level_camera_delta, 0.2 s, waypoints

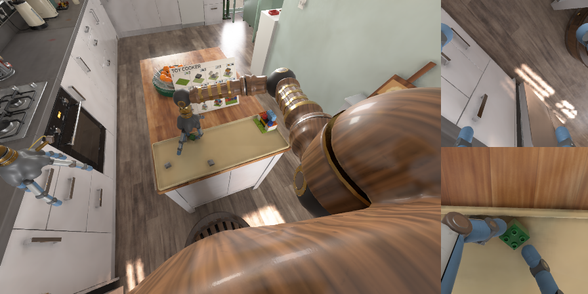R -170 727 531, 0 100 0, 92 0 -40, 36, tips 0 -28 179, 146 0 158, 0 28 178, -146 0 157. L -681 603 215, 0 100 0, 91 0 42, 195, tips 0 110 179, 110 0 179, 0 -110 179, -110 0 179. Camera 766, 0 85 52, 100 0 0

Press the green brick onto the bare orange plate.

R500506500500499499501t500500500i500500500m500500500r501500500 L500500500500500500500
